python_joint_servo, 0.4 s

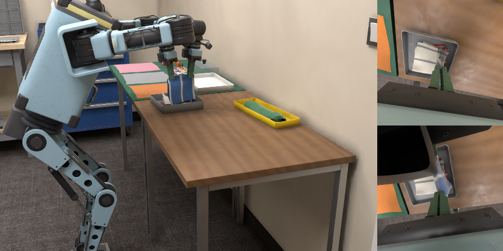R joints 128 20 -97 113 -90 83 -90, 430 -28 933, 13 1 -99, 5 -100 0, 2. L joints 117 5 -85 73 -85 97 71, 518 -22 934, -13 -1 -99, 5 -100 0, 4. Torso joints 390. Base. Camera -54 -1864 1381, 27 90 -34, 96 -30 -1
right.servo_j([2.232, 0.343, -1.690, 1.972, -1.577, 1.451, -1.569])
right.gripper.move(0.002)
left.servo_j([2.042, 0.090, -1.480, 1.271, -1.488, 1.691, 1.240])
left.gripper.move(0.004)
torso.move(0.390)
base.move(0.000, 0.000, 0.000)

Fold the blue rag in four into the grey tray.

right.servo_j([2.236, 0.391, -1.688, 2.000, -1.575, 1.455, -1.589])
left.servo_j([2.047, 0.042, -1.479, 1.219, -1.488, 1.693, 1.236])
left.gripper.move(0.001)
